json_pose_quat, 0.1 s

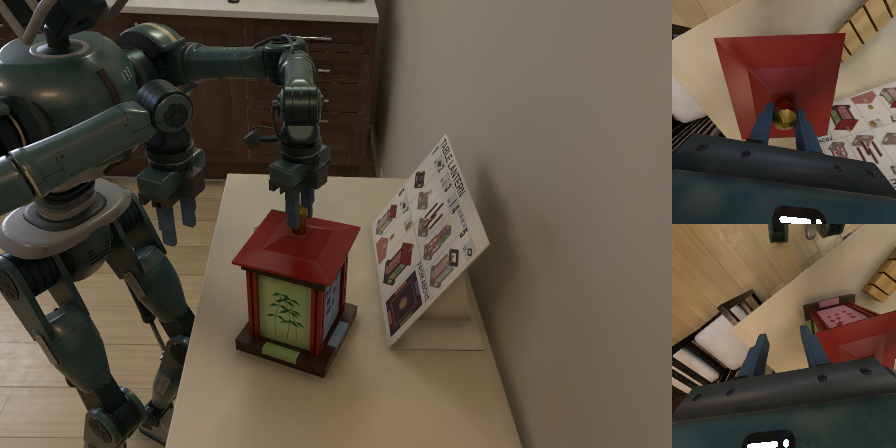R 410 -147 319, -1 1 -100, -13 99 2, 44. L 528 26 286, 0 2 -100, 7 100 2, 29. Base. Camera 981 -742 895, -37 73 -57, 88 48 5
{"right": {"position": [0.410, -0.147, 0.319], "rotation": [0.003, 0.064, -0.998, -0.007], "gripper": 0.044}, "left": {"position": [0.528, 0.026, 0.286], "rotation": [0.001, 0.037, 0.999, 0.011], "gripper": 0.029}, "base": [0.000, 0.000, 0.000]}

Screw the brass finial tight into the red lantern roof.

{"right": {"position": [0.410, -0.147, 0.318]}, "left": {"position": [0.528, 0.026, 0.285], "rotation": [0.001, 0.038, 0.999, 0.009], "gripper": 0.000}}
